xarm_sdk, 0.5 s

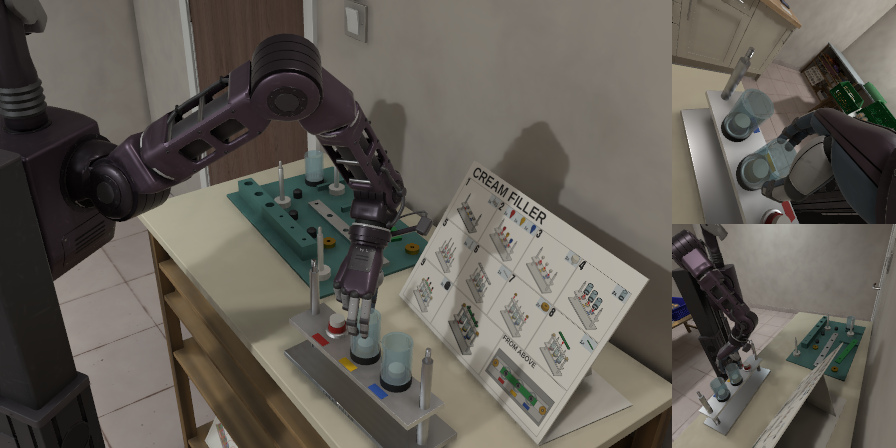R 165 -506 158, -1 0 -100, -99 -12 1, 46, tips 11 9 104, 20 67 106, 5 67 105, -8 34 48, -18 33 43. Base. Camera -636 -857 862, 76 38 -52, 44 -90 -1
arm.set_servo_cartesian([164.5, -505.7, 157.8, 179.7, 0.2, -83.2])
arm.set_gripper_position(481)
arm.move_thumb(10.7, 8.9, 104.4)
arm.move_index(19.9, 67.4, 105.6)
arm.move_middle(5.0, 66.7, 105.5)
arm.move_ring(-7.9, 34.2, 47.7)
arm.move_little(-18.3, 33.5, 43.5)
base.move(0.0, 0.0, 0.0)

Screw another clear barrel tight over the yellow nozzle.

arm.set_servo_cartesian([165.1, -507.9, 157.6, 179.7, 0.1, -51.5])
arm.set_gripper_position(500)
arm.move_thumb(10.8, 6.9, 104.3)
arm.move_index(19.9, 68.1, 105.6)
arm.move_middle(4.9, 67.6, 104.5)
arm.move_ring(-8.0, 34.0, 47.6)
arm.move_little(-18.0, 33.9, 43.5)
base.move(0.0, -0.1, 0.0)
